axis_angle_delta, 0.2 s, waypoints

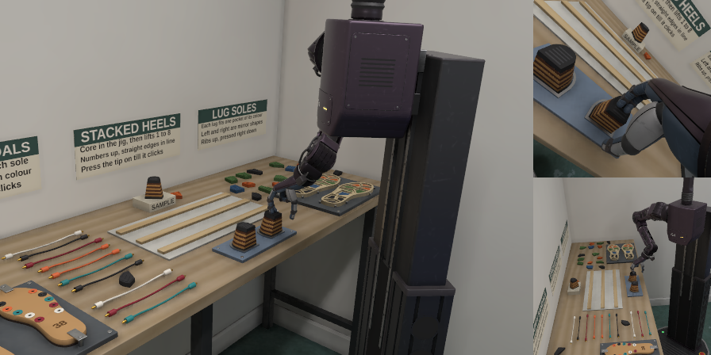R 141 -285 83, 1 0 -100, 74 -67 1, 49, tips 13 8 104, 20 70 105, 5 69 104, -8 34 56, -18 32 50. Base. Camera 362 1028 601, -12 -95 -30, -99 11 5

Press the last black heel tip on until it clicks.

position: -0.1 0.0 -1.2; rotation: 0.57 0.82 0.02 0.7; gripper: 5.0; thumb: 0.0 0.0 0.0; index: 0.0 0.2 0.0; middle: 0.0 0.2 0.1; ring: 0.0 0.0 0.0; little: 0.0 0.0 0.0
base: 0.0 0.0 0.0
